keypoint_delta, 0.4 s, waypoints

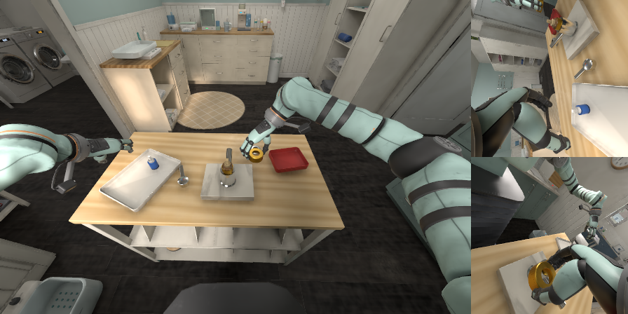R 66 368 356, -1 100 1, -94 0 -34, 42, tips 13 12 104, 18 66 105, 4 65 105. L -365 351 335, -38 82 43, -75 0 -67, 59, tips 13 -3 105, 18 -75 105, 4 -75 105. Camera 1353, 0 73 68, 100 0 0

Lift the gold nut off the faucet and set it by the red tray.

R570562498489500471513500527t501512498i500491499m499496499 L500500500t500499500i500501500m500500500
